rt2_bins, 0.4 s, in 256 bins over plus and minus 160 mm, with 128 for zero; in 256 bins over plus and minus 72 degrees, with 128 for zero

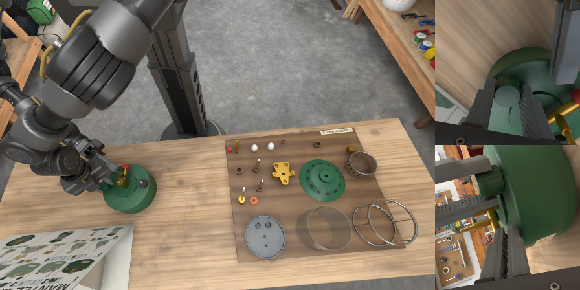R 474 -20 85, 35 89 -30, -11 -28 -95, 3. L 538 -22 92, 0 0 -100, -77 64 0, 29. Base. Camera 651 413 735, -43 -13 -89, -17 98 -6

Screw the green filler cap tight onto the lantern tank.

0 128 128 128 128 128 128 239 128 128 128 127 128 73 255 128 128 128
